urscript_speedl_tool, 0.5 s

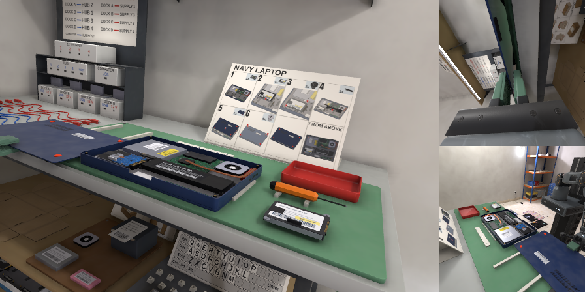R -471 239 668, 46 0 89, 0 100 0, 11. Base. Camera 257, 3 27 96, 99 -12 0

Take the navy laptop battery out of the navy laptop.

speedl(in_tool([0.001, -0.001, -0.037, 0.00, 0.00, 0.00]), a=5)
rq_move(226)
set_base([0.000, 0.000, 0.000])
